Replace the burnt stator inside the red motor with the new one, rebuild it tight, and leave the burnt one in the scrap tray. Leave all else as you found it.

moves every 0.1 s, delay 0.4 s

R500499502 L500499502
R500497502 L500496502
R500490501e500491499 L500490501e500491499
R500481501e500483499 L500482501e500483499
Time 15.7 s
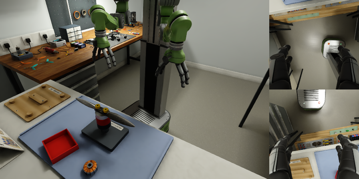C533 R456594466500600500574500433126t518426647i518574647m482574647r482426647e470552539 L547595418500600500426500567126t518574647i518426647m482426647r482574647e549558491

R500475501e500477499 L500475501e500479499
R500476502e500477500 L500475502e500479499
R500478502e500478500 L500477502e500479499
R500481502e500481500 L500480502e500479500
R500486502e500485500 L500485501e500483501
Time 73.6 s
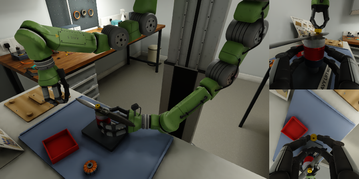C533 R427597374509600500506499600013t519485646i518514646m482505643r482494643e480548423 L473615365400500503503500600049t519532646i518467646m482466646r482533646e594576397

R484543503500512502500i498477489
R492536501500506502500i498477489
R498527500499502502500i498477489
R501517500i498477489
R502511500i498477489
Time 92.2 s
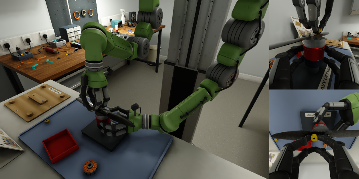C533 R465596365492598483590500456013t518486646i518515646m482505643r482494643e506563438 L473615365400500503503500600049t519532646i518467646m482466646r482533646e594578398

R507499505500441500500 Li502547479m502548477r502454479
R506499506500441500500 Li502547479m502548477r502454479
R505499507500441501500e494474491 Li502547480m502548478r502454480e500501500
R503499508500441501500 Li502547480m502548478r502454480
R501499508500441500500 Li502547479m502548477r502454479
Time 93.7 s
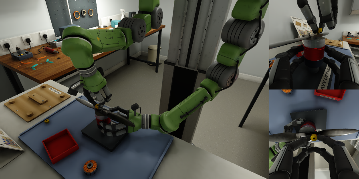C533 R469596372512598517418500558013t518485646i518515646m482505643r482494643e501540428 L473615365400500503503500600049t519532646i518467646m482466646r482533646e594578398

R501498501500502500500t500504499i500494498m500497499r500503499 Li502547480m502548478r502454480
R501497500500504500500t500499500i500501500m500501500r500499500 Li502547480m502548478r502454480
R502498499500513501500t500499500i500501500m500501500 Li502547480m502548478r502454480
R503498498500525501500t500499500i500502500m500502500r500498500 Li502547480m502548478r502454480
R504499497500540500500t500498500i500502500m500502500r500498500 Li502547480m502548478r502454480
R503499496500551500500i500502500m500502500r500498500e499513505 Li502547480m502548478r502454480
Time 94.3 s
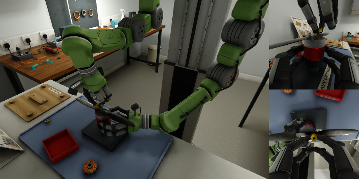C533 R469596372512598516419500558014t518485647i518515646m482505643r482493643e501540428 L473615365400500503503500600049t518532646i518467646m482466646r482533646e594578398

R503500495500556500500e501511508 Li502547480m502548478r502454480
R502500494500557500500m500507502r500495502 Li502547480m502548478r502454480
R500499494500557500500m500509502r500493502 Li502547480m502548478r502454480
R499499494500557500500m500509503r500493503 Li502547480m502548478r502454480
R498500495500557500500r500495502 Li502547480m502548478r502454480
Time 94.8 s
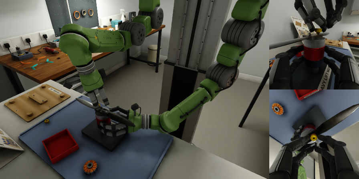C533 R471595369519598506472500596021t518481647i518519647m482508643r482490643e500545430 L473615365400500503503500600049t518532646i518467646m482466646r482533646e595578398

R497500496500558500500m500503501r500497501 Li502547480m502548478r502454480
R496499497500557500500r500498500 Li502547480m502548478r502454480
R495499498500557500500m500501500 Li502547480m502548478r502454480
R494499499500557500500 Li502547480m502548478r502454480
R494500500500558500500 Li502547480m502548478r502454480
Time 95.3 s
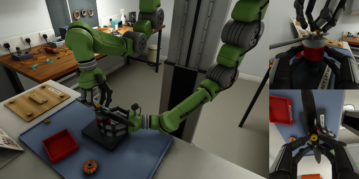C533 R470595366514598486570500571022t518481647i518519647m482518646r482483646e502556435 L473615365400500503503500600049t518532646i518467646m482466646r482533646e595579398

R494500502500558500500 Li502547480m502548478r502454480
R495499503500557500500 Li502547480m502548478r502454480
R496499505500557500500e502500496 Li502547480m502548478r502454480
R497499506500557500500 Li502547480m502548478r502454480
R498500507500557500500 Li502547480m502548478r502454480
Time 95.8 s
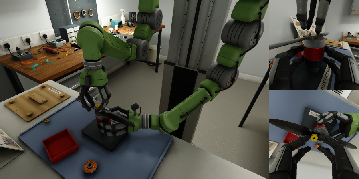C533 R466595365495598481596500472022t518481647i518519647m482519646r482481646e505565437 L473615365400500503503500600049t518532646i518467646m482466646r482533646e595579398

R499500506500555500500 Li502547480m501548478r502454480
R500500505500545500500e498491492 Li501547480m501548478r501454480e500500500
R501501504500533500500e499488496 Li501547480m501548478r501454480
R501500504500518500500e500491499 Li501547480m501548478r501454480e498498499
Li501547480m501548478r501454480
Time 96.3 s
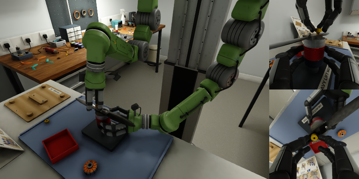C533 R463595368481598495523500403022t518481647i518519647m482519646r482481646e506566434 L473615365400500503503500600049t518532646i518467646m482466646r482533646e595579398

Li501547480m501548478r501454480
Lt501467487i501547480m501548478r501454480
Rt500504500i500497500m500498500r500502500 Li501547480m501548478r501454480
R501499500500499501500t500506500i500495500m500495500r500504500 Li501547480m501548478r501454480
R501499500500498501500t500506500i500495500r500504500 Li501547479m501548477r501454479
